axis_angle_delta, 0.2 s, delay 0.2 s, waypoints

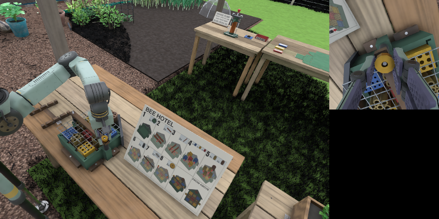R 472 -316 159, -1 0 -100, -92 40 1, 27. Base. Camera 207 -786 821, 61 41 -68, 63 -77 10

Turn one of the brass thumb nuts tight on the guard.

position: 0.0 0.0 0.1; rotation: -0.02 0.00 -1.00 29.0; gripper: 2.1
base: 0.0 0.0 0.0
